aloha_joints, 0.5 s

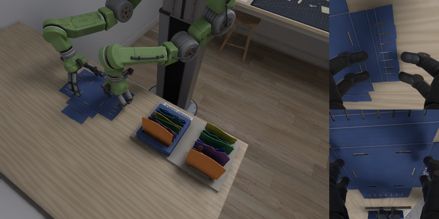R joints 11 -27 78 49 153 130 -55, 456 -185 857, -1 34 -94, -100 -2 0, 126, tips 18 -74 146, 18 73 147, -18 74 147, -18 -74 147. L joints -26 -12 59 62 134 135 59, 452 -7 865, 0 -9 -100, 14 99 -9, 47, tips 18 32 131, 18 -31 131, -18 -31 131, -18 32 131. Torso joints 718. Base. Camera 811 417 1574, -50 -26 -82, -54 84 6
[-0.456, -0.216, 1.038, 1.078, 2.341, 2.363, 1.027, 0.37, 0.018, 0.032, 0.131, 0.018, -0.031, 0.131, -0.018, -0.031, 0.131, -0.018, 0.032, 0.131, 0.191, -0.476, 1.368, 0.854, 2.670, 2.271, -0.959, 1.00, 0.018, -0.074, 0.146, 0.018, 0.073, 0.147, -0.018, 0.074, 0.147, -0.018, -0.074, 0.147, 0.718, 0.000, 0.000, 0.000]

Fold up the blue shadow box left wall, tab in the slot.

[-0.441, -0.180, 0.905, 1.073, 2.430, 2.250, 1.126, 0.37, 0.018, 0.031, 0.131, 0.018, -0.032, 0.131, -0.018, -0.032, 0.131, -0.018, 0.032, 0.131, 0.175, -0.419, 1.281, 0.829, 2.713, 2.198, -0.948, 1.00, 0.018, -0.074, 0.146, 0.018, 0.074, 0.147, -0.018, 0.074, 0.147, -0.018, -0.074, 0.147, 0.718, 0.000, 0.000, 0.000]
